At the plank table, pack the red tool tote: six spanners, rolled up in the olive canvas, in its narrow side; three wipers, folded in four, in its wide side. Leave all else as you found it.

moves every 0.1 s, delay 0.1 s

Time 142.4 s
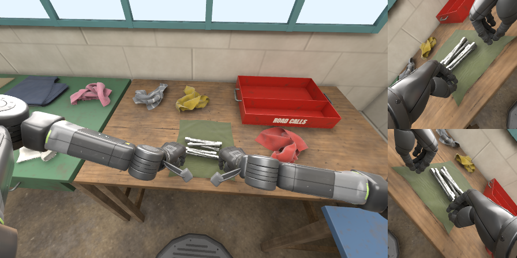C549 R528634319498600505473495596000t512540622i523555626m502555626r488554622l472556609e613588275 L486635324502600505457505410000t514460623i522444627m503446626r487446622l472444609e401559306 E504546

R501496499499499499500t501493501i499506500m500505500r500505500l501506500 L499499500500501499500t500508501i499494499m501492500r500492500l500493500
Rm501504499r500505500l501505500 L499499500500501499500t501503500i499499499m501496500r500496500l501497500
R501496500499499500500t501496501i499504500r500505500l500505500 L499498500500501500500t501506500i499495499m500493500r500493500l501493500
R501496499499498500500t501496500i499503499m501504499r500505500l500504500 L499498500500501500500t501503500i499498500m500497500r500497500l500497500
R501496500t501497501i499503499m501503500r500504500l500504500 L499499500501501500500t500506501i499495500m500494500r500494500l500494500
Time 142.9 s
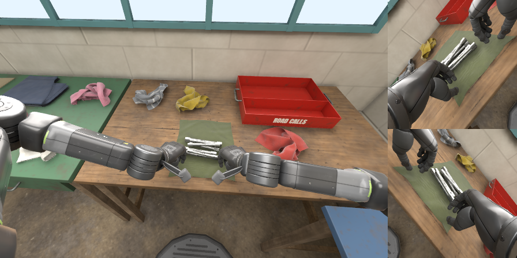C549 R529633319499600503471497596018t514530624i523563626m503563626r488563622l472565609e613587275 L486635325503600505455506411019t515470624i521436626m504436626r487436622l473434609e400559305 E504546

R500497499t501497500i499503499m501503500r500504500l500504500 L499499500501501500500t500503501i500497500m500497500r500497500
R501497499499499500500t501497501i499503500m501503500r500503500l500504500 L499499500500501500500t500506500i500494499m500494499r500494500l500494500
R501497499t501496501i499504500m500504500r500504500l500504500 L499499500500501500500t500502500i500498500m500498500r500498500l500498500
R501496500499499500500l500503500 L499499500500501500500t500506500i500494500m500494500r500494500l500495500
R501496500t500497500i500504500m500503500r500504500l500503500 L499499500500501500500t500503500i500497500m500497500r500497500l500497500
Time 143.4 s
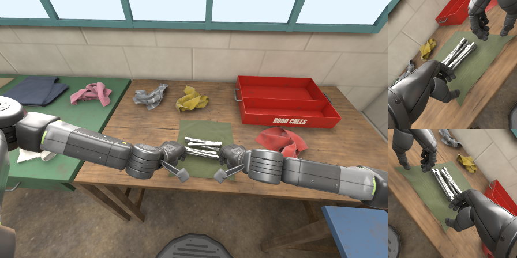C549 R529632319499600502470498595029t515525625i521568626m504569626r488569622l472571609e614585275 L486635325503600506454507412031t515476625i521430625m504430625r487430622l472428609e399558305 E504546

R501496500499499499500t500497500i500503500m500503500r500503500l500503500 L499499500500501500500t500506500i500494500m500494500r500494500l500494500
R501497499 L500499500501501500500t500502500i500498500m500498500r500498500l500498500
R501497499500499500500t500497500i500503500m500503500r500503500l500503500 Lt500505500i500495500m500495500r500495500l500495500
R501498499500499500500t500497500m500503500l500503500 L499499499500501500500t501503500i500497500m500498500r500498500l500497500
R500498499i500502500r500502500 Lt501504500i500496500m500496500r500496500l500496500
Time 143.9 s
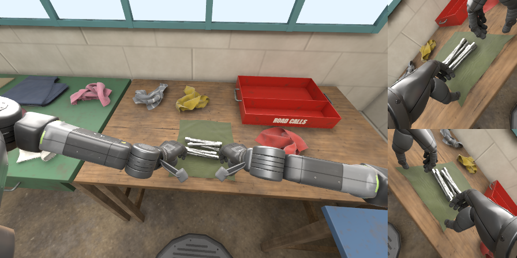C549 R530630319500600501468499595037t515521625i521573626m504573626r488573622l472575609e615584275 L485635326503600506452507412044t514482625i521424625m504423625r487423622l472421609e399558305 E504546

R500498499
L500499500t500502500
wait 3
Ri500501500
Rt500494500i499508501m500492496r500497499
Rt500484501i497519501m501478482r500482489l502489498
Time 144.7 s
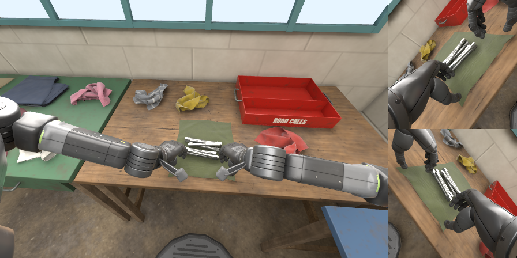C549 R530630319500600500468500595040t515519625i521574626m504574626r488574622l472577609e615583275 L485635326503600506452507413050t515486625i521421625m504421625r487420622l472418609e398558304 E504546

Rt500474500i495523500m502470462r502468470l505473487
Rt500475498i495522497m502481461r502471453l506464465
Ri497513497m501493471r502485460l504475456
Rr501498476l501492467
Rm500499494r500501492l500500488
